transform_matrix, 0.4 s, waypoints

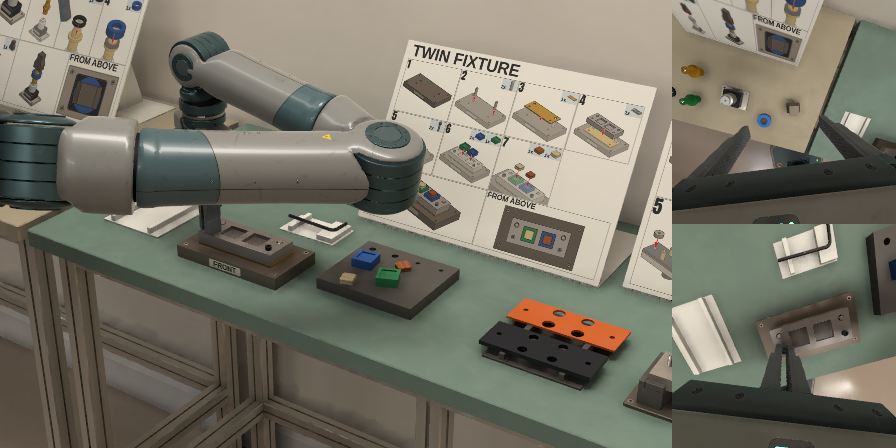R 377 -360 54, 0 0 -100, -77 -64 0, 9. L 672 37 284, 0 0 -100, 0 -100 0, 128. Camera -1098 -820 817, 88 16 -45, 17 -98 -1
right matrix: 0.638 -0.770 -0.002 0.377 -0.770 -0.638 0.001 -0.360 -0.002 0.001 -1.000 0.054; gripper: 0.009
left matrix: 1.000 0.000 -0.001 0.672 0.000 -1.000 0.003 0.037 -0.001 -0.003 -1.000 0.284; gripper: 0.128

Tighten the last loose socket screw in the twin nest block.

right matrix: -0.130 -0.992 -0.002 0.377 -0.992 0.130 0.004 -0.361 -0.004 0.002 -1.000 0.055; gripper: 0.000
left matrix: 1.000 0.000 -0.001 0.672 0.000 -1.000 0.001 0.037 -0.001 -0.001 -1.000 0.284
